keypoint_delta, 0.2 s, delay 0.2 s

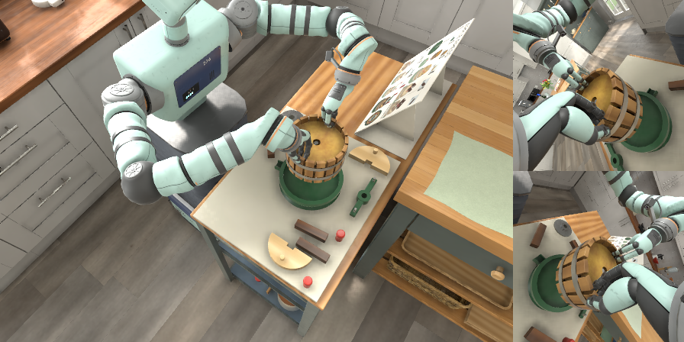R 71 760 487, 12 97 -21, 61 10 79, 3, tips 13 31 104, 20 47 105, 5 46 105. L 162 762 607, 11 99 -6, 60 -1 80, 3, tips 13 -30 104, 20 -45 106, 5 -46 105. Base. Camera 1016, -5 86 51, 100 6 0

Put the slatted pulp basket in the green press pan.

R499580501503500504498499497t504537476i496480489m498482488 L498580501498500496504500504t507462475i494521488m498519487 B500500500
